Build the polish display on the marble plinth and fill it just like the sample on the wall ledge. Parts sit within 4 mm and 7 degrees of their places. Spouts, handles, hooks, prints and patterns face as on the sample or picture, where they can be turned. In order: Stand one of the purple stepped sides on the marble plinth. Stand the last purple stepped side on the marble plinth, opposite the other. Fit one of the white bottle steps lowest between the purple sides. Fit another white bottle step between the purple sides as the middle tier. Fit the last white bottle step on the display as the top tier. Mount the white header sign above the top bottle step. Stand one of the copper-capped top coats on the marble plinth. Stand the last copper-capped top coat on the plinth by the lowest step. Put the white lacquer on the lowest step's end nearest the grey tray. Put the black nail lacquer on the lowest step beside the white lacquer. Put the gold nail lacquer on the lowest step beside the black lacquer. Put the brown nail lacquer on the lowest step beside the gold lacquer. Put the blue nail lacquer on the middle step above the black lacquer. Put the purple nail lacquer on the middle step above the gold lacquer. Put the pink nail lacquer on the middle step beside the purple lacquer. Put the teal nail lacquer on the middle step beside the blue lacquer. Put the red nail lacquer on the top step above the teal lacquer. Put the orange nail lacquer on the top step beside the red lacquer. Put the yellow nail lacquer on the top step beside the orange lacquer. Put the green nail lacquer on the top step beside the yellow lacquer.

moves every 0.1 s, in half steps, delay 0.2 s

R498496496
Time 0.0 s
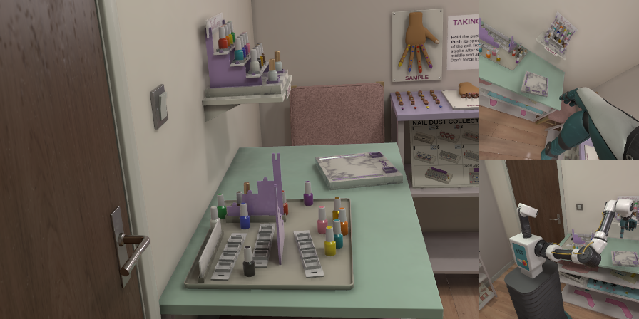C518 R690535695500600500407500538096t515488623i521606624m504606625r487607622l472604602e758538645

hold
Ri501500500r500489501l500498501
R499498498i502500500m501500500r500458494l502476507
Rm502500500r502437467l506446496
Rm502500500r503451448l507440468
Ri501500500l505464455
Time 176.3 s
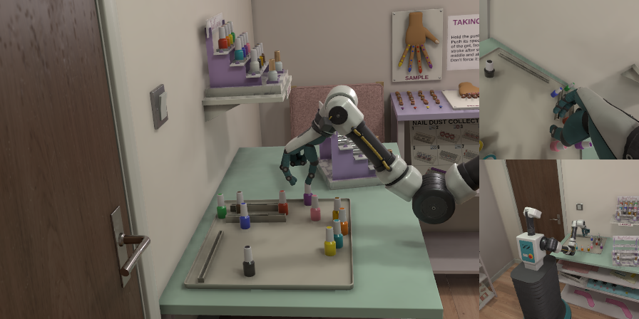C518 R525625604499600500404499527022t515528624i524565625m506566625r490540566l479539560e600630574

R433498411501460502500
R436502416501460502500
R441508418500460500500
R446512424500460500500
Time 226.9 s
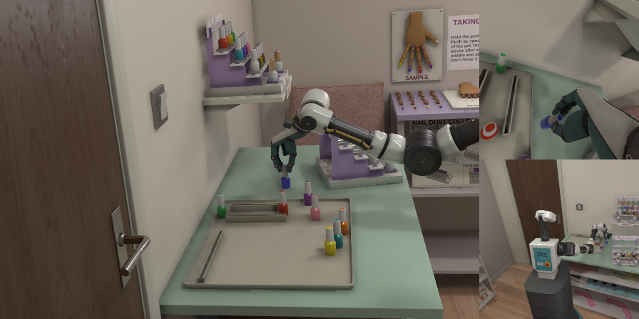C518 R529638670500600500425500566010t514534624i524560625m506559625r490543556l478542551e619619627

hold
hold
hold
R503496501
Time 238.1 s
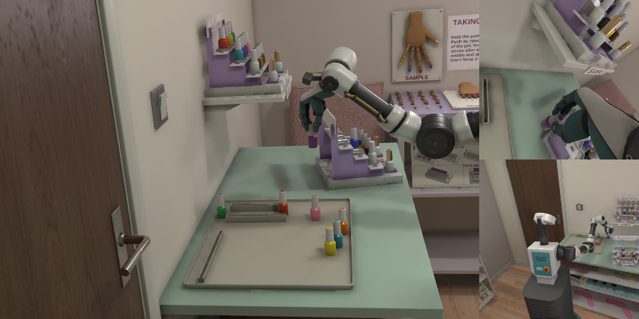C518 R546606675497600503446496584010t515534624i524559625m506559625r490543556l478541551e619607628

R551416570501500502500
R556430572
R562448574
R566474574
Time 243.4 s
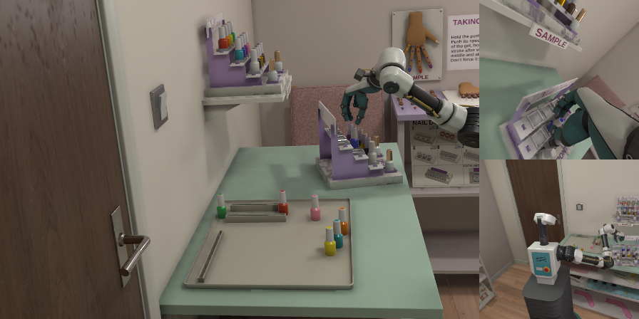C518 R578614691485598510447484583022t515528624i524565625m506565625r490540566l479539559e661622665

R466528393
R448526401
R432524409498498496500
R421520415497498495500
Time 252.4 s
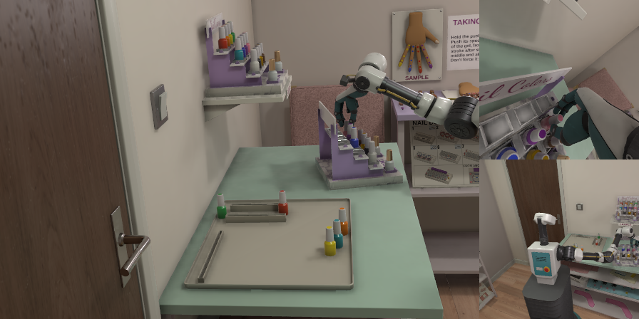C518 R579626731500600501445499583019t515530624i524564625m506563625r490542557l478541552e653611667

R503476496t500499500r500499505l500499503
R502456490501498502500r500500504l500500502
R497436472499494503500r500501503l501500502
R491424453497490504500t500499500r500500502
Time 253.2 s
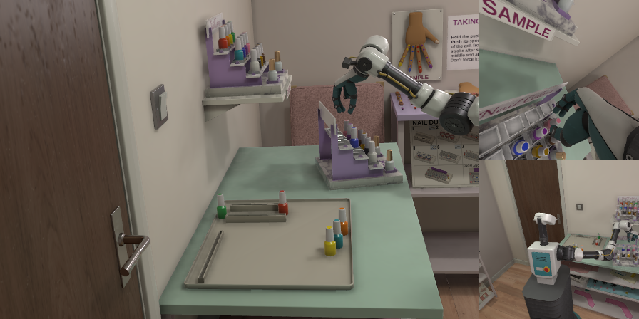C518 R576608718497600499437499578022t515528624i524565625m506565625r490541566l478539559e649607666

R475456393492472506500
R473468390490468507500
R472478386488464507500
R472488383488464507500
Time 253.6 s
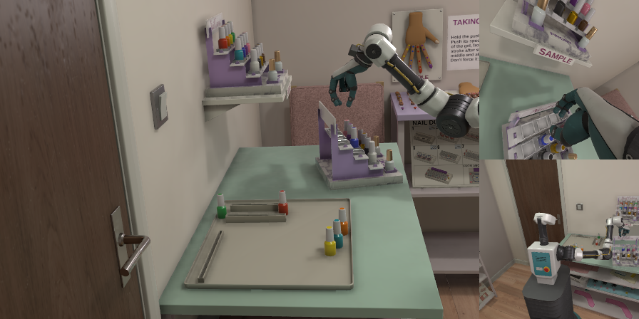C518 R571600698493600494424499564022t515528624i524565625m506565625r490541566l478539559e645608663

R471500384488462507500
R471508384488462507500
R472516386489464506500
R473520388488468504500
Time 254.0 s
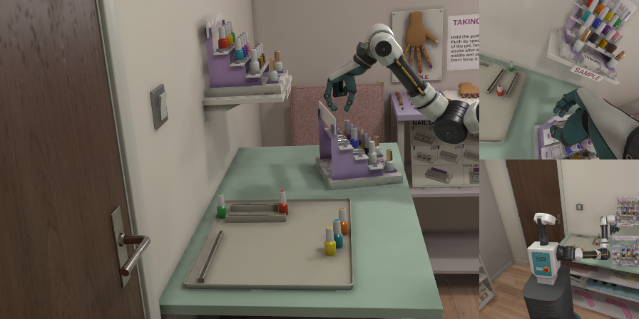C518 R565600675492598484410499543022t515528624i524565625m506565625r490541566l478539559e642612658

R473528388490470503500
R473532390490472503500
R475534389492476502500
R476536390492480502500
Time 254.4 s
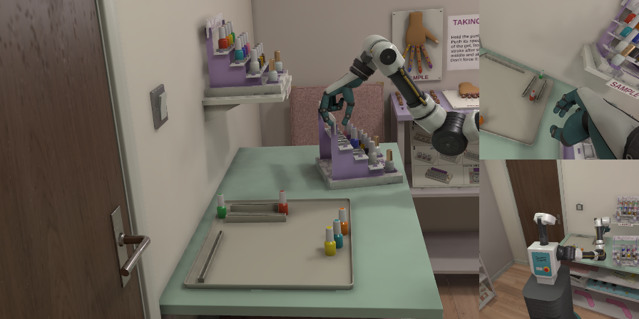C518 R559605653494597477403499523022t515528624i524565625m506565625r490541566l478539559e638619649

R478538390494482501500
R479542391494484501500
R479544391496486500500
R479544391496488500500
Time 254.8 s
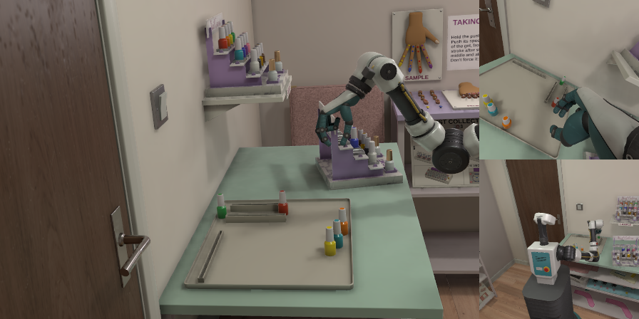C518 R554614631496596471401500511022t515528624i524565625m506565625r490541566l478539559e633627634

R482546392496488500500
R483548391496488500500
R484548393497490499500
R486548392497490499500
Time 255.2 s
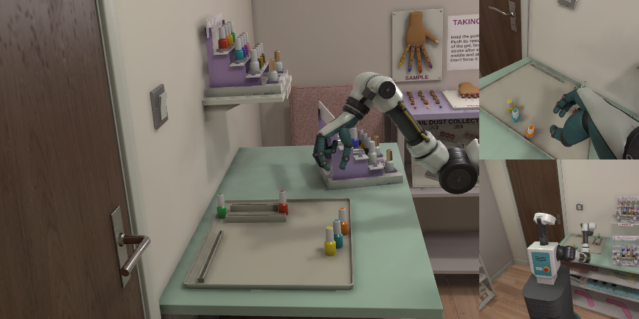C518 R550623610499595468400500502022t515528624i524565625m506565625r490541566l478539559e631634615

R487548398498492501500
R489548411498492501500
R493544436498494501500
R497538461
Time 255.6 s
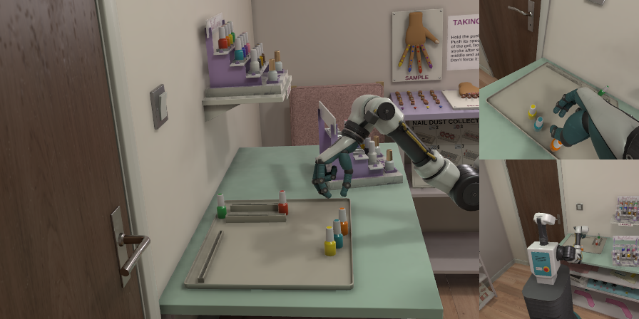C518 R547633590501594467400500496022t515528624i524565625m506565625r490541566l478539559e632637596

R500524482
R501512493
hold
R502500499
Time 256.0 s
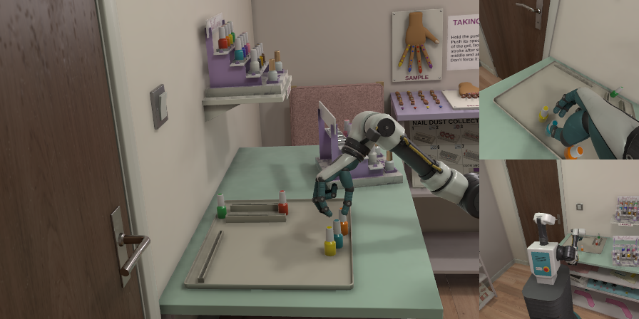C518 R547639585502594466400500495022t515528624i524565625m506565625r490541566l478539559e635639592

hold
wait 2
R504514498t500504500i500496500m500496500
R505532497
R505540497i500496500m500496500
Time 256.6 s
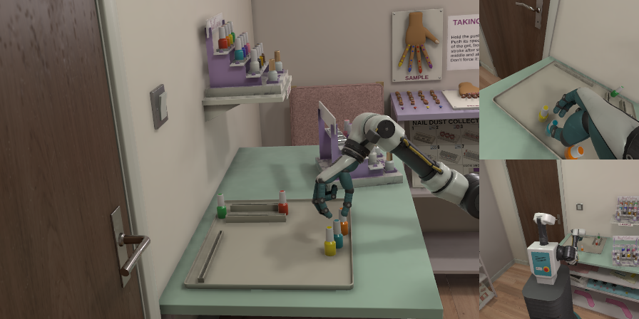C518 R547640586502594466400500495022t515528624i524565625m506565625r490541566l478539559e635640592

R504530498498498501500t500503500i500496500m500496500
R502516499i500496500m500496500
R502506499500500500500t500498500i500496500m500501500
Rt500502500i500499500m500499500
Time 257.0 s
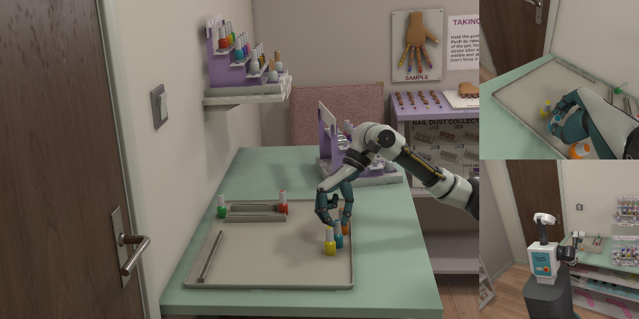C518 R547647585501594465400499494013t515532624i524560625m506560625r490541566l478539559e638643593

Rt501508498i499498499m500497499r500500498l500500499
Rt501510498r500500497l501500497
Rm500496498r500500497
Ri499495499m500495498r500500497l501501497
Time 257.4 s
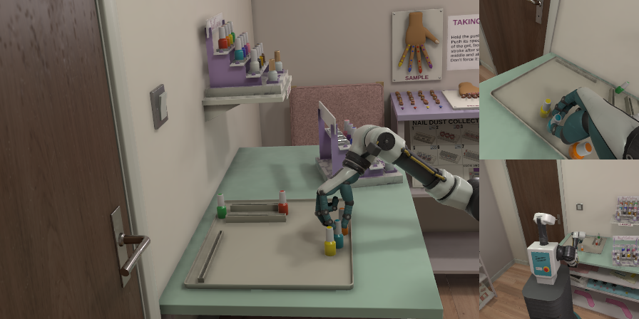C518 R547648585502594466400500495012t515533624i524559625m506560625r490541564l479539558e638643593

R502488499r500500497
R502470499r500500497l500500498
R501444506r500500497l500500498
R502424517500498500500
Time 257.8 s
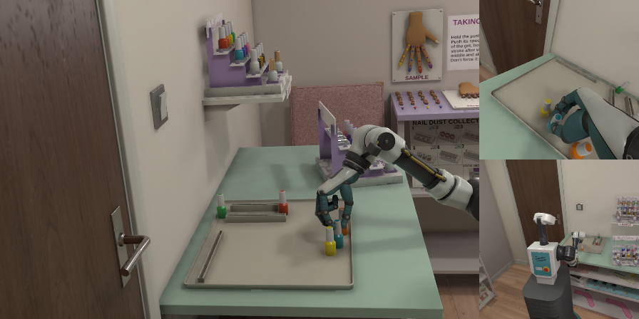C518 R547647586502594466400500495011t515533624i523559626m507560625r490541561l479540555e637642593

R503412539500496500500t501509497i500496498r500501497l500501498
R503412562500496500500
R506422580502494499500
R511430594502494499500r499501499l500501499
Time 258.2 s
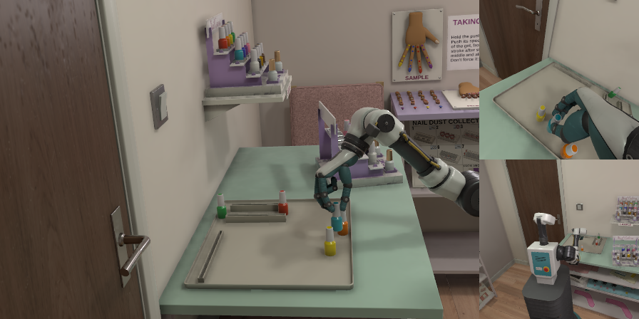C518 R547633591502594466400500493011t515533624i524559625m507559625r490541558l479540553e631636600

R517442602502492499500
R524452605501492502500
R531460606501492502500
R536466607502492499500
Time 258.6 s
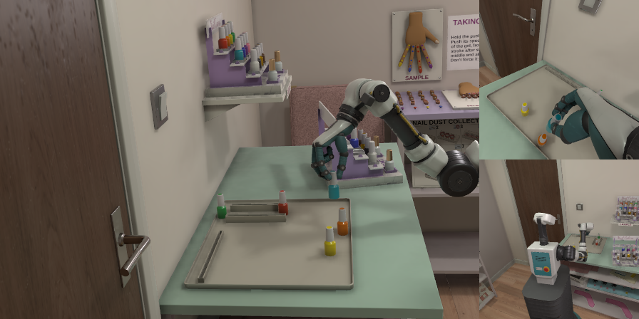C518 R549621610504594467401500489011t515533624i524559625m507560625r490542556l478542551e629629621

R541470607502492499500
R543472606502492499500
R544472606500492500500
R546470605500494500500
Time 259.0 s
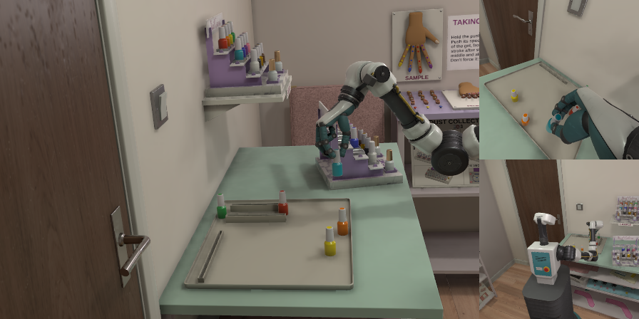C518 R556615631506595468401500483011t515533624i524559625m507560625r490542556l478542551e636623644

R548470604500494500500
R550468603502494499500
R550468603502494499500
R549470601500494500500
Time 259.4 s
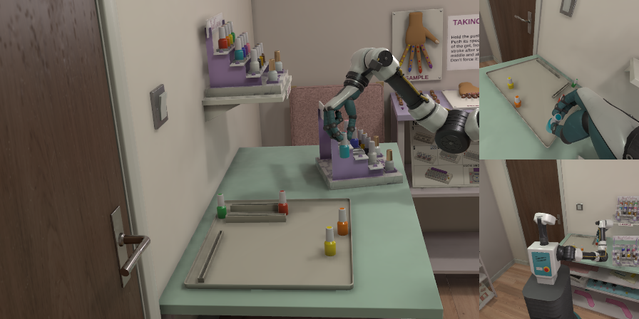C518 R565610652507595469402501479011t515533624i524559625m507560625r490542556l478542551e646613661

R548478604500494500500
R547486606502494499500
R541500603502494499500
R532518596502494499500
